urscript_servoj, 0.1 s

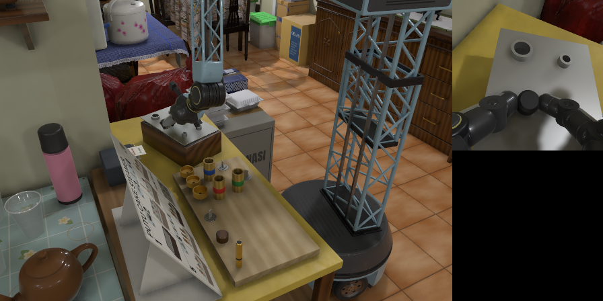R joints -7 80 17 94 79 -65 68, 725 22 932, 34 -69 -64, -84 -53 12, 19, tips 0 -22 175, 30 96 176, 0 21 177, -30 96 176. Torso joints 853. Camera 828 1239 1595, -20 -81 -55, -97 24 -1
servoj([-0.1180, 1.3907, 0.2896, 1.6338, 1.3869, -1.1299, 1.1899])
rq_move(223)
set_thumb([0.000, -0.022, 0.175])
set_index([0.030, 0.096, 0.176])
set_middle([0.000, 0.021, 0.177])
set_ring([-0.030, 0.096, 0.176])
set_torso([0.853])

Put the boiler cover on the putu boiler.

servoj([-0.1203, 1.3908, 0.2903, 1.6393, 1.3875, -1.1326, 1.1933])
rq_move(247)
set_thumb([0.000, 0.004, 0.163])
set_middle([0.000, -0.018, 0.157])
